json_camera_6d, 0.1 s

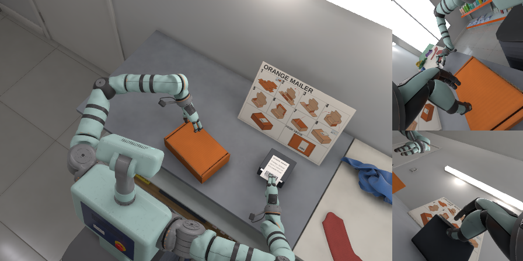R 295 194 1497, 8 -57 82, 5 -82 -57, 13, tips 13 21 105, 13 57 105, 5 36 63. L -21 -20 1514, -2 48 87, -69 -64 34, 44, tips 13 -11 105, 17 -68 105, 3 -68 105. Base. Camera 2300, 1 -48 -87
{"right": {"position": [0.295, 0.194, 1.497], "rotation": [-0.996, -0.087, 0.032, 0.053, -0.818, -0.573], "gripper": 0.013, "thumb": [0.013, 0.021, 0.105], "index": [0.013, 0.057, 0.105], "middle": [0.005, 0.036, 0.063]}, "left": {"position": [-0.021, -0.020, 1.514], "rotation": [-0.721, 0.601, -0.346, -0.693, -0.636, 0.340], "gripper": 0.044, "thumb": [0.013, -0.011, 0.105], "index": [0.017, -0.068, 0.105], "middle": [0.003, -0.068, 0.105]}, "base": [0.000, 0.000, 0.000]}

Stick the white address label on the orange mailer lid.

{"right": {"position": [0.296, 0.194, 1.497], "rotation": [-0.996, -0.087, 0.032, 0.053, -0.818, -0.572], "gripper": 0.012, "thumb": [0.013, 0.024, 0.105], "index": [0.012, 0.056, 0.105], "middle": [0.005, 0.036, 0.062]}, "left": {"position": [-0.021, -0.020, 1.514], "rotation": [-0.721, 0.601, -0.346, -0.693, -0.635, 0.341], "gripper": 0.044, "thumb": [0.013, -0.011, 0.105], "index": [0.017, -0.068, 0.105], "middle": [0.003, -0.068, 0.105]}, "base": [0.000, 0.000, 0.000]}
